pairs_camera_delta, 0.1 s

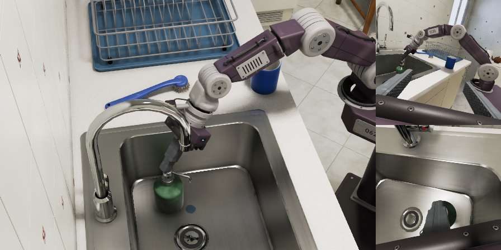R -54 104 1372, -45 79 41, -58 -61 54, 0. L 510 139 1115, -67 -45 59, 74 -50 45, 110. Camera 1995, 0 -67 -74

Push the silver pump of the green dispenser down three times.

R: position x=+0 y=+9 z=+10 | L: position x=+0 y=+0 z=+0
